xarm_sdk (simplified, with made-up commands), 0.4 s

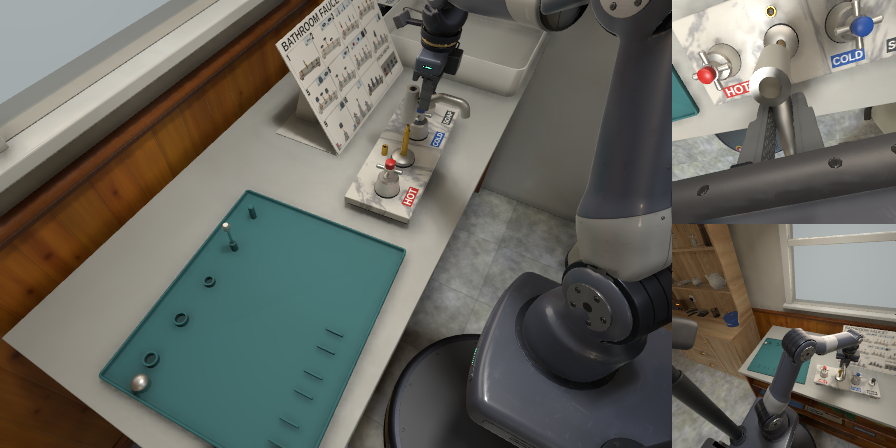R 454 -284 221, 1 1 -100, 9 -100 -1, 18. Base. Camera 250 404 749, 31 -50 -81, -86 -51 -2
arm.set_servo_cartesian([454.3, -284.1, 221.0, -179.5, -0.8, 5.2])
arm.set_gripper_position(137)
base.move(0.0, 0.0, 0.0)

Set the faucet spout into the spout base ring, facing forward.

arm.set_servo_cartesian([453.2, -286.2, 213.0, -179.6, -0.6, 5.2])
arm.set_gripper_position(1)
base.move(0.1, 0.0, 0.0)
